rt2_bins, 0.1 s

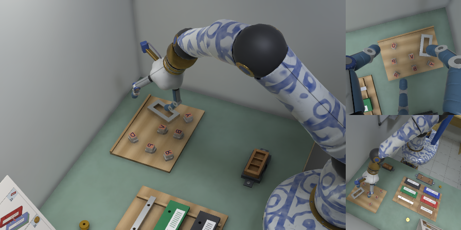R 609 -144 201, 48 -11 -87, -64 -72 -26, 91, tips 0 -54 147, 46 27 147, -46 26 147. Base. Camera 48 851 1247, 32 -63 -71, -91 -41 -5

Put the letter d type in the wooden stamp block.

0 129 128 125 125 132 135 96 128 130 128 126 127 128 130 127 128 128 128 128
